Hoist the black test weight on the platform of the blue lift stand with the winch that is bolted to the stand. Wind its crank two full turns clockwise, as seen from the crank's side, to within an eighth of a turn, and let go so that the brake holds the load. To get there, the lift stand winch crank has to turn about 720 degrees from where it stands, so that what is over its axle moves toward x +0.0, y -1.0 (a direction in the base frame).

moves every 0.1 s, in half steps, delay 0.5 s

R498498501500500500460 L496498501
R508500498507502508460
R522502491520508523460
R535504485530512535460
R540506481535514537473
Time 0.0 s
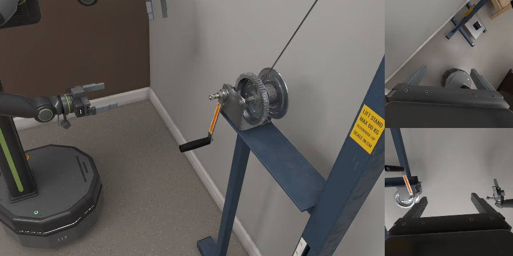C542 R441695507587507550450503587110e336653453 L473684628517590460458470414110e398663638

R538506482534516536500
R533504484531516532500
R529502487528516531500
R529502485526516530500
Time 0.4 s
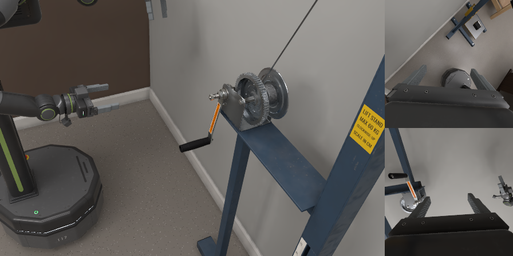C542 R446696505587515547456484588079e342651449 L473684628517590460458470414110e398663638

R533502484528520529500
R536504481531524532500
R539504477536528535500
R547504475542534540500
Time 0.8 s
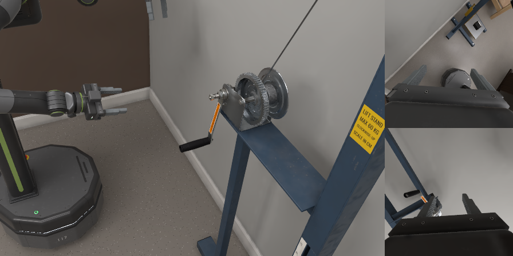C542 R454697501587527542474453584066e352648443 L473684628517590460458470414110e398663638

R552504471545540543500
R560504469550548545500
R563504468552554547500
R563504468550560545500
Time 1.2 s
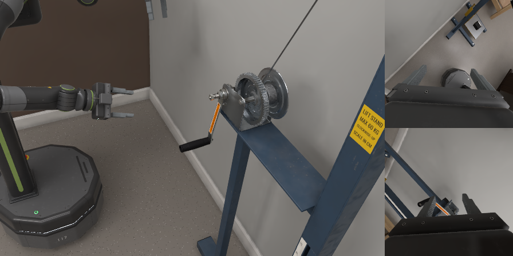C542 R461697498586537536497434575066e360645439 L473684628517590460458470414110e398663638

R561506467547564542500
R560506469545566538500
R560506469545570536500
R561508468542574533500
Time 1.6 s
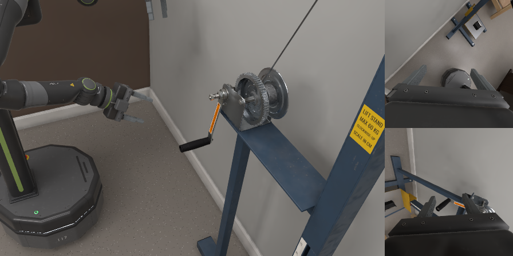C542 R475699492581554525542419541066e377639435 L473684628517590460458470414110e398663638

R560514469536576529500
R558520472533578525500
R551520476527570521500
R535518485519554515500
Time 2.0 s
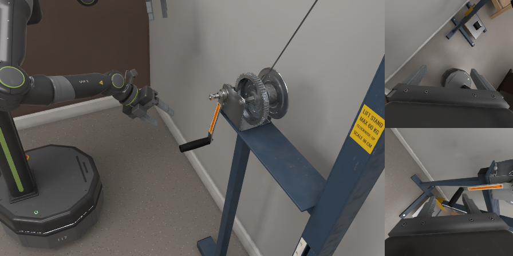C542 R491701483568573509573436475066e397639437 L473684628517590460458470414110e398663638

R519514492511534507500
R505504496503516503500
R497498499500504500500
hold
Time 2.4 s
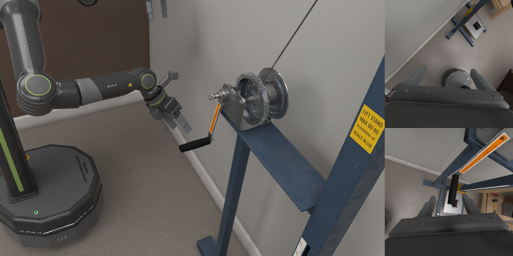C542 R503705477554584496557460428066e407648444 L473684628517590460458470414110e398663638

hold
hold
hold
R496494499
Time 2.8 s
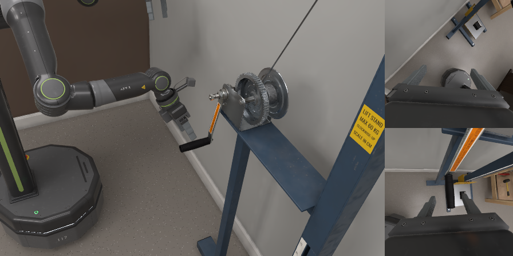C542 R508707476547588491541469414066e414654451 L473684628517590460458470414110e398663638

hold
hold
R496498501
hold
R498500501500500500487
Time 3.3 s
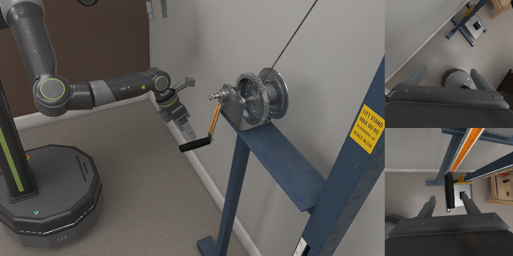C542 R508707476548587491542469415066e414654451 L473684628517590460458470414110e398663638

R513526496
R529554493
R534564494
R532560494
R522540497
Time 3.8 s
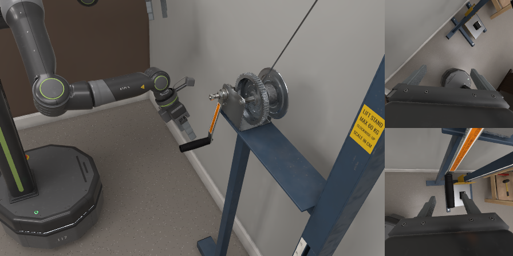C542 R507707476548587491542469415066e414654451 L473684628517590460458470414110e398663638

R510520499499500498460
R501506497499500498460
R500500500499500498461
R498500501
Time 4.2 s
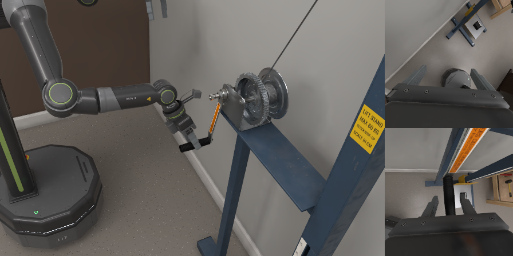C542 R514719474547588491542469415053e417662458 L474684628517590460458470414110e398663638

R499500503500500500500 L498500501
hold
hold
hold
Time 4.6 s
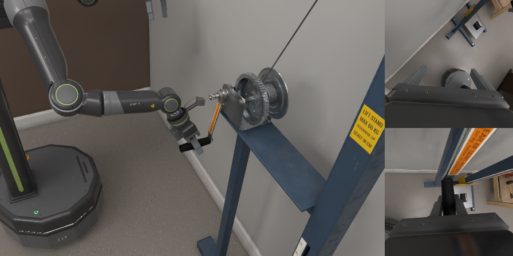C542 R517724473548587491542469415027e419665463 L473684628517590460458470414110e398663638

hold
R486496523
R472492551
R460484575
R453472592503500501500
R452458594
